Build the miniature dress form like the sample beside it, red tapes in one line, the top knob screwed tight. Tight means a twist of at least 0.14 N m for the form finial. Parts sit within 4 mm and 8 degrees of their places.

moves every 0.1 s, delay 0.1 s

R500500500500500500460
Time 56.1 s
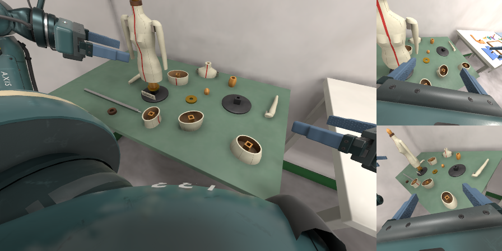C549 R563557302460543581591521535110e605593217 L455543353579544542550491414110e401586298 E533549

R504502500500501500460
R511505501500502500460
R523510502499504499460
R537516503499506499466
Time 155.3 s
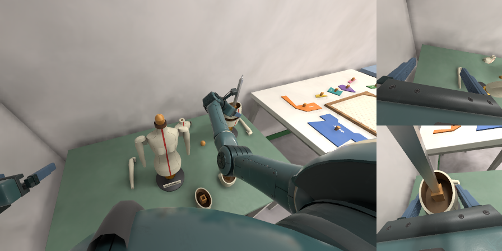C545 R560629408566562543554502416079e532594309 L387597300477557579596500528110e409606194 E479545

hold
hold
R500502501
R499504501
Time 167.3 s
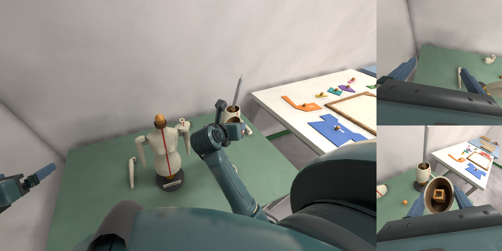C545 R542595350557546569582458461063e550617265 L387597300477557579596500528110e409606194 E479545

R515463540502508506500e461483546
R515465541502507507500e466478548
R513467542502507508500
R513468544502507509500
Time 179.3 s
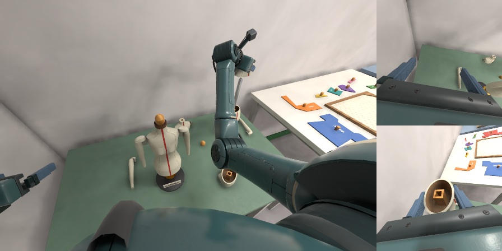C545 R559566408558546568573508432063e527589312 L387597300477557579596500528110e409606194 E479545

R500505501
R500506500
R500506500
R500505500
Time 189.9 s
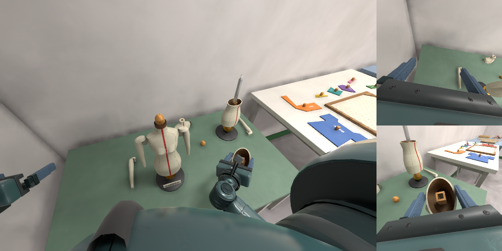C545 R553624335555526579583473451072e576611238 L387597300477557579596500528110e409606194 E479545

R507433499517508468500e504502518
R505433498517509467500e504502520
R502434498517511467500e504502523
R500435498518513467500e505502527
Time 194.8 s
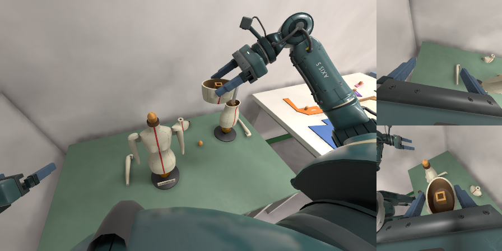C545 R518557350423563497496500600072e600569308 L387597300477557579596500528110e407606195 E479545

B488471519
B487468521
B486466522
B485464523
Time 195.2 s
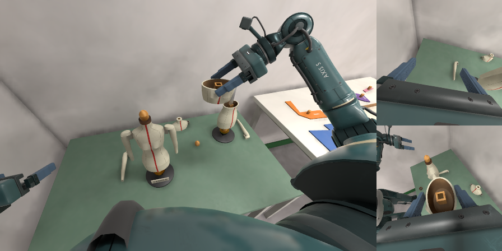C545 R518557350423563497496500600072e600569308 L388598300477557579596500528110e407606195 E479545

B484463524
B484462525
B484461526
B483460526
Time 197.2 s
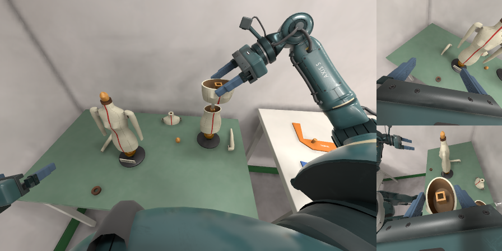C545 R518557350423563497496500600072e600569308 L387597300477557579596500528110e407606195 E479545

B491479514
B492482512
B493485510
B494487508
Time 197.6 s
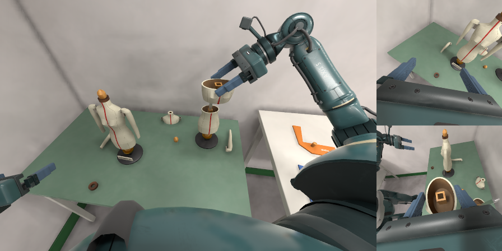C545 R518557350423563497496500600072e601569309 L387597300477557579596500528110e409606194 E479545

B496490506
B497494504
B498497502
hold
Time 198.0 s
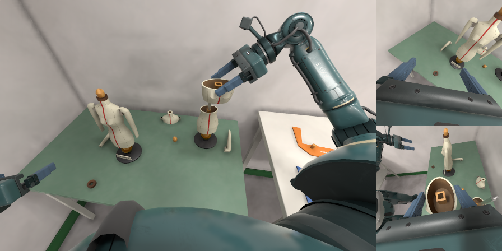C545 R518557350423563497496500600072e601569309 L387597300477557579596500528110e408606194 E479545

hold
hold
R503498507
R507495515
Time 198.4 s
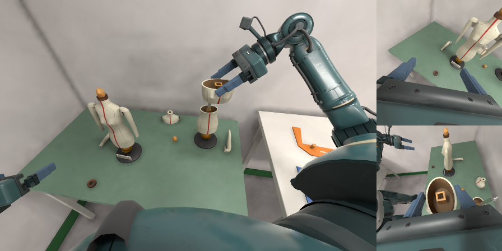C545 R518557350423563497496500600072e601569309 L387597300477557579596500528110e409606194 E479545

R513491528
R517489540
R517490549
R515494553
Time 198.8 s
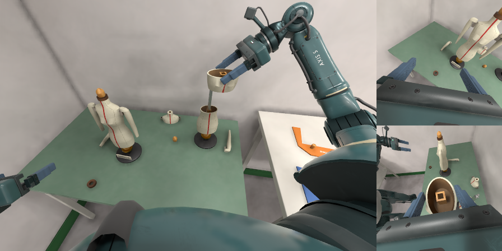C545 R524553364422563496495500600072e597566313 L387597300477557579596500528110e409606194 E479545

R509501556
R503507555
R494515544
R488520531
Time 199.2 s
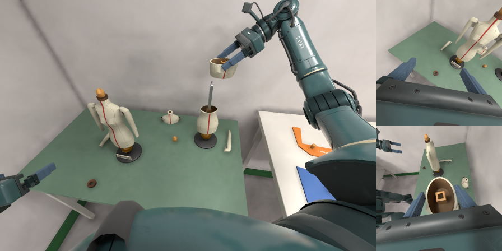C545 R526554386422563496495501600072e585559324 L387597300477557579596500528110e409606194 E479545

R487519518
R489515507
R494509502
R498504500
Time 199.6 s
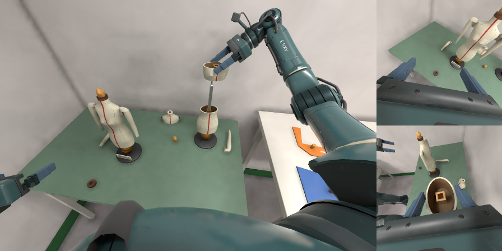C545 R522560392422563497496500600072e578558327 L387597300477557579596500528110e409606194 E479545

hold
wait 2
R499500499
R498501498
R497502498501499500500
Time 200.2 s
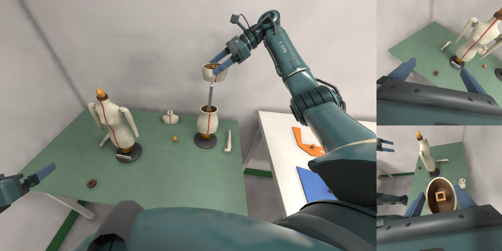C545 R521561392422563497496500600072e578559327 L387597300477557579596500528110e409606194 E479545

R496502497
R496503497
R497504498
R499505499
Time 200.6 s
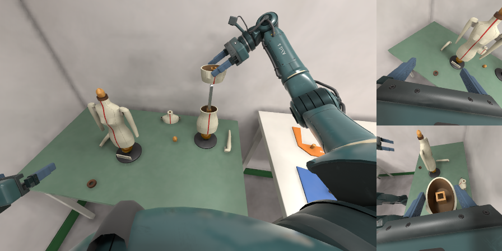C545 R519562391422563497495499600072e578560327 L387597300477557579596500528110e409606194 E479545

R500506499
R500506500
R500506500501499500500
R500506500
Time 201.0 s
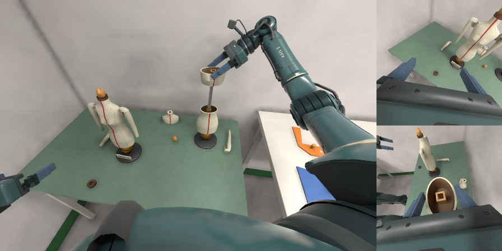C545 R519565391422563497495499600072e579561326 L387597300477557579596500528110e409606194 E479545

R500506500
R500505500
R500506500
R500506500
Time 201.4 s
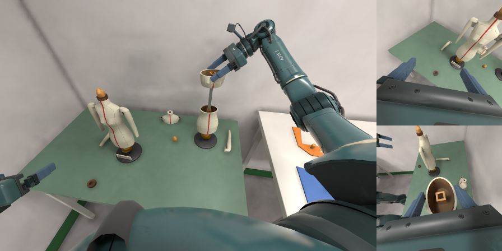C545 R519567391422563497494498600072e579562326 L387597300477557579596500528110e409606194 E479545

R500505500
R500503500
R500503499
hold
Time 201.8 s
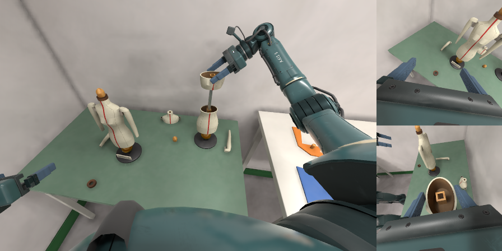C545 R519569391422563497494498600072e579563325 L387597300477557579596500528110e409606194 E479545

hold
hold
R500507500
R501517501
R502533501
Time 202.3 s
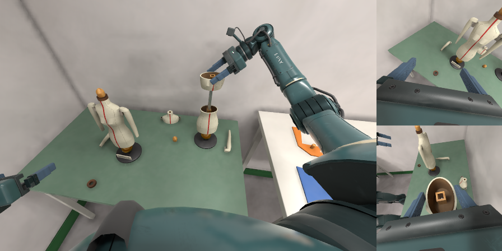C545 R519570391422563497494498600072e579564325 L387597300477557579596500528110e409606194 E479545

R502545500
R502552500499501499500
R502550500e496520492
R501539500
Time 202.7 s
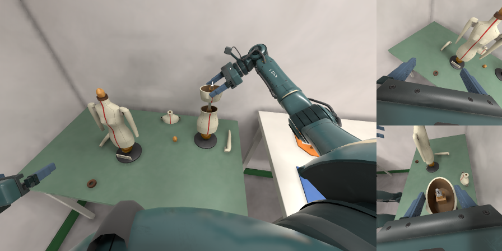C545 R520587391423563497495499600072e580570322 L387597300477557579596500528110e409606194 E479545

R501525500
R501511500
hold
hold
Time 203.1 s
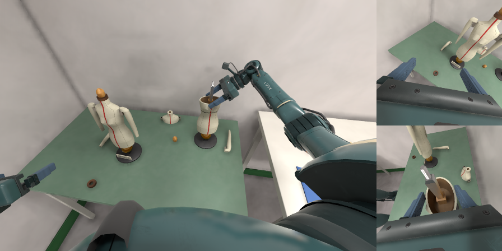C545 R520599391423563497495499600072e579575320 L387597300477557579596500528110e409606194 E479545

R500502501
R500504502501499500500
R499504502
R500503501500500500525
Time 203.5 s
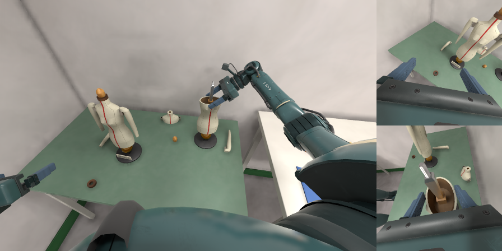C545 R520600392423563497495499600072e578575320 L387597300477557579596500528110e409606194 E479545

hold
hold
hold
hold
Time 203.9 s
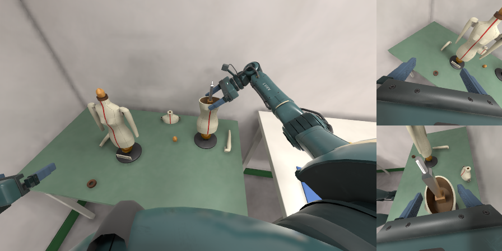C545 R520601392423563497495499600091e578575320 L387598300477557579596500528110e409606194 E479545

hold
R501499500
R505496500
R511491501
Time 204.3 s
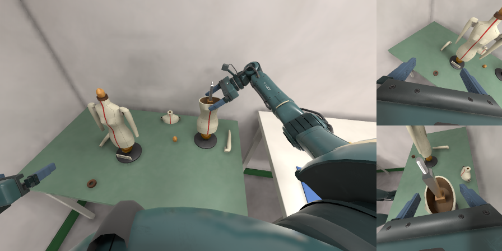C545 R520600392423563497495499600097e578575320 L387597300477557579596500528110e409606194 E479545

R520484501
R526478500
R529476495502501501500
R528476488503502502500
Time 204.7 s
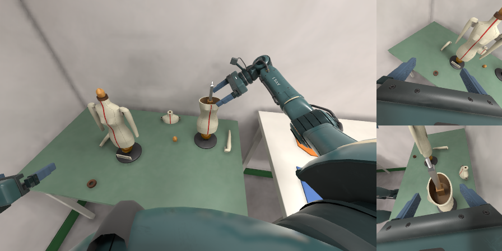C545 R529593392423563497495498600097e582572320 L387597300477557579596500528110e409606194 E479545

R523480477504503504500
R515485467504502506463
R500494457503499506500
R486501452502497505500
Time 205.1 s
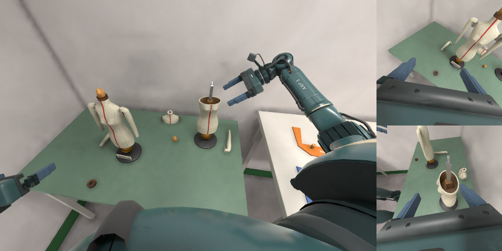C545 R537586381419559504499492600092e596573310 L387597300477557579596500528110e409606194 E479545

R474510454500496504500e516514471
R469515458498496501500e506515479
R464520463497497499500e500514487
R462522468497499496500
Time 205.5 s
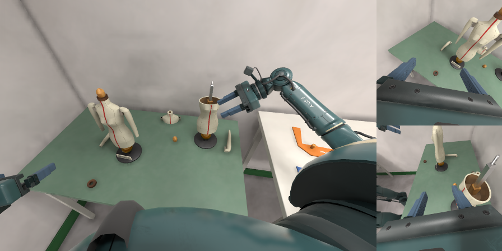C545 R527590363417556499494492600060e604578298 L387597300477557579596500528110e409606194 E479545

R462523472496500495500
R465521477497501494500
R474516484498501495500
R484510490498500497500
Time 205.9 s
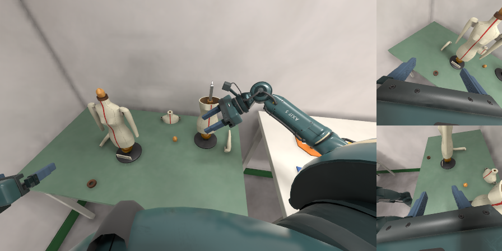C545 R512599352422562497494497600060e602582297 L387597300477557579596500528110e409606194 E479545

R493505495
hold
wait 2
B501501500
B503505500
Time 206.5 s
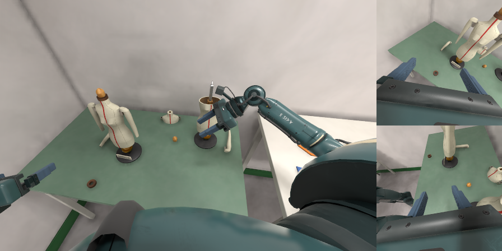C545 R509601350423563496494499600060e601584297 L387597300477557579596500528110e409606194 E479545

B506511500
B510518501
B514523501
B517528501
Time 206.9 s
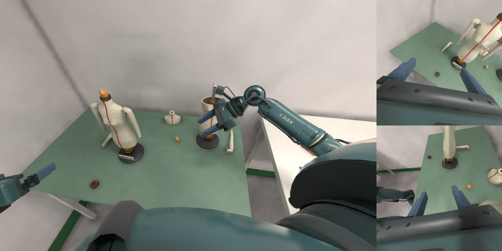C545 R509601350423563496494499600060e599584297 L387597300477557579596500528110e407606194 E479545

B518531500
B520534501
B521536501
B522537501
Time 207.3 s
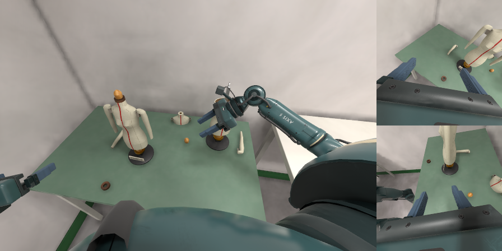C545 R509601350423563496494499600060e600584297 L387597300477557579596500528110e409606194 E479545

B522538501
B522536501
B520534501
B518531500
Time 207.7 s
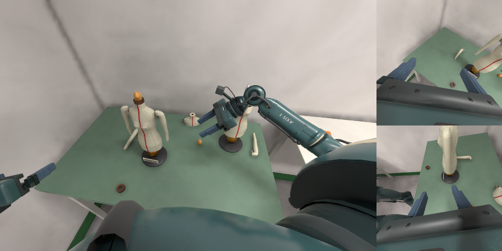C545 R509601350423563496494499600060e601584297 L387597300477557579596500528110e409606194 E479545

B516527500
B513522501
B510517501
B507511500
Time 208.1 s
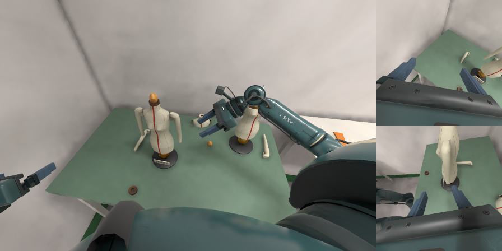C545 R509601350423563496494499600060e601584297 L388598300477557579596500528110e409606194 E479545

B503506500
hold
hold
hold
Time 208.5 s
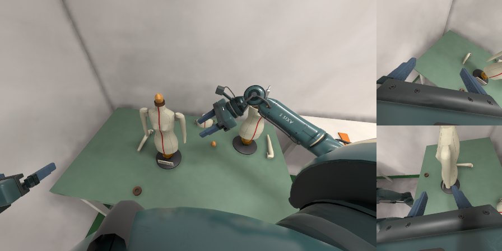C545 R509601350423563496494499600060e601584297 L387598300477557579596500528110e409606194 E479545

hold
hold
hold
R500501500 L500501500
R500506500e500506500 L500506500e500506500
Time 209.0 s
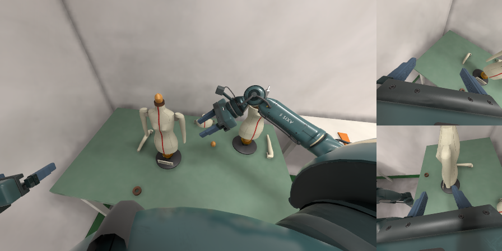C545 R509601350423563496494499600060e601584297 L387597300477557579596500528110e409606194 E479545

R500514500e500514500 L500514500e500514500
R500521500e500521500 L500521500e500520500
R500526500e500523499 L500526500e502523498
R500527500e500524499 L500527500e503523498
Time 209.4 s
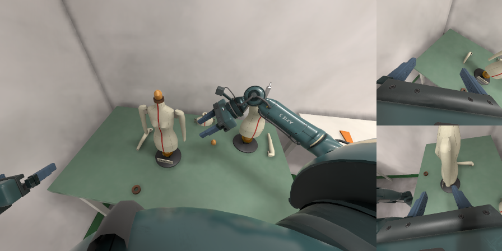C545 R509602350423563496494499600060e600584297 L387598300477557579596500528110e409606194 E479545

R500524500e500523499 L500524500e501522499
R500522500e500522500 L500522500e500522500
R500521500e500521500 L500521500e499522500
R500521500e500521501 L500521500e500522500
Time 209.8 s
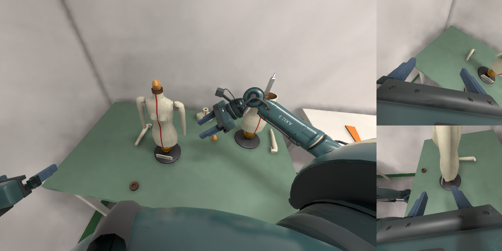C545 R509603350423563496494499600060e600584297 L387599300477557579596500528110e410606194 E479545

R500520500e500521501 L500520500e499521500
R500517500e500520501 L500517500e498521502
R500510500e500515502 L500510500e496516503
hold
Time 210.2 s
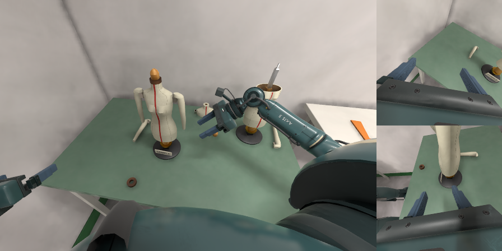C545 R509602350423563496494499600060e600584297 L387599300477557579596500528110e409606194 E479545

hold
hold
hold
hold
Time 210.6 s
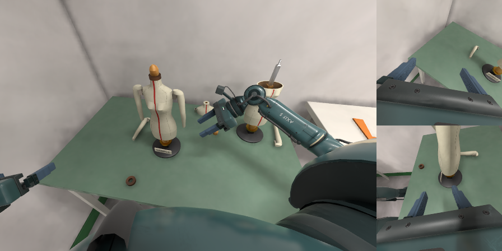C545 R509601350423563496494499600060e601584297 L387597300477557579596500528110e409606194 E479545

R503498507500503500500
R506495516500507501500
R512491531499514501500
R516489544499521501500
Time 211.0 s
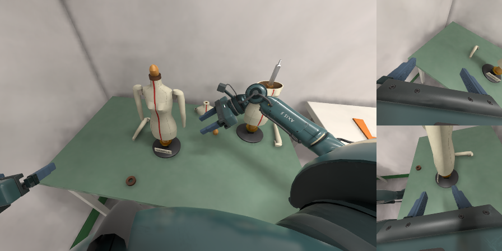C545 R511600354422563501501499600060e601583297 L387597300477557579596500528110e409606194 E479545

R516491554501527502500
R513497560503531504500
R510506562504533504500
R510513561505533504500
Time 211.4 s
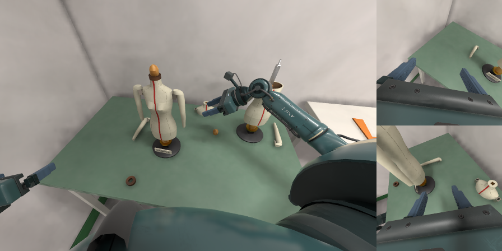C545 R517597377426559532539499592060e600582299 L387597300477557579596500528110e409606194 E479545

R512518559504531504500
R517520557503529503500e473518507
R522520554502526502500
R523520550501523501500
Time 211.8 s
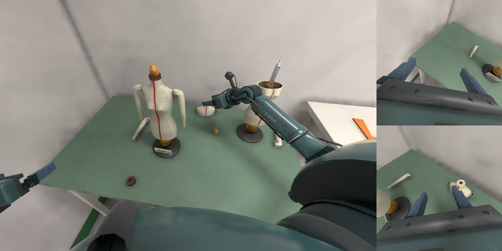C545 R523604401444554563574499567060e592588302 L387597300477557579596500528110e409606194 E479545

R516523542500516501500
R506528533500510500500
R499526522500505500500
R496519513
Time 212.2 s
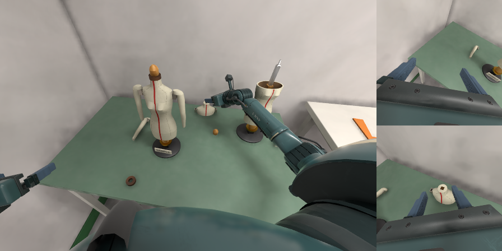C545 R528614418457553573586500551060e581591307 L387597300477557579596500528110e409606194 E479545

R496510505
R498504501
hold
hold
R499504503
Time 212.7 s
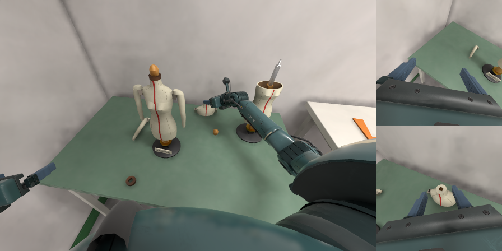C545 R527617420457553573587500550060e576591309 L387597300477557579596500528110e409606194 E479545

R497509506
R494513510
R493516513
R493519514
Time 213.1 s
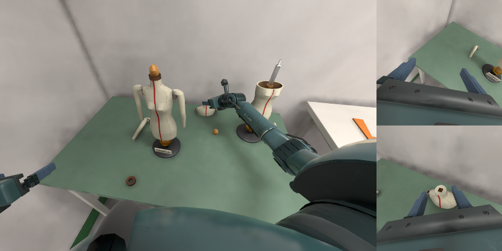C545 R525621423457553573587501550060e573591311 L387597300477557579596500528110e409606194 E479545

R493519513
R495515511
R497510508
R498506504
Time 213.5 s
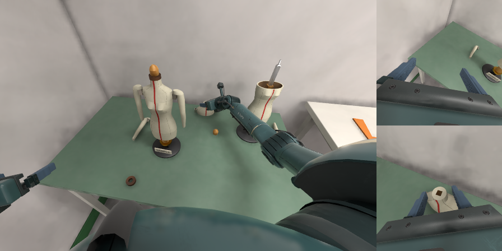C545 R523628428457553573587501550060e565589315 L387597300477557579596500528110e409606194 E479545

hold
hold
R500500500500501500462
R500500500
